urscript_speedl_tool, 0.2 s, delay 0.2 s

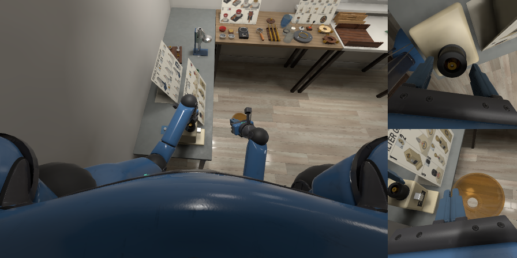R 212 679 359, -19 71 68, 97 0 26, 4. L -21 767 390, 0 100 0, 64 0 77, 72. Base. Camera 988, 0 91 42, 100 0 0

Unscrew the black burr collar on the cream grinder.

speedl(in_tool([0.000, 0.000, 0.000, 0.00, 0.00, 0.00]), a=5) # right
rq_move(244) # right
speedl(in_tool([-0.001, 0.001, 0.068, 0.00, -0.01, 0.01]), a=5) # left
rq_move(60) # left
set_base([0.000, 0.000, 0.00])
